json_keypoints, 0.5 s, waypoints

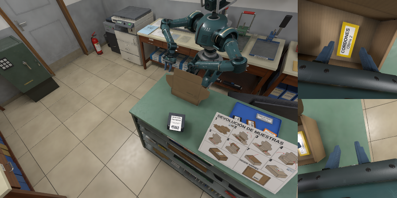R 490 81 991, 30 17 -94, 52 -86 1, 36. L 407 288 924, 16 8 -98, 52 -86 2, 63. Base. Camera 936 983 1786, -16 -62 -76, -93 36 -10
{"right": {"points": [454.2, 60.4, 1103.5, 475.5, 105.3, 990.7, 504.5, 57.3, 991.0]}, "left": {"points": [387.9, 278.9, 1042.4, 428.8, 252.7, 925.0, 385.6, 324.1, 923.7]}, "base": [0.0, 0.0, 0.000]}

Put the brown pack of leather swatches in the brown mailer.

{"right": {"points": [454.4, 60.3, 1103.0, 475.7, 105.1, 990.3, 504.7, 57.1, 990.6]}, "left": {"points": [342.4, 347.4, 1089.9, 384.9, 320.4, 972.6, 337.9, 394.0, 971.1]}, "base": [0.1, 0.1, -0.001]}
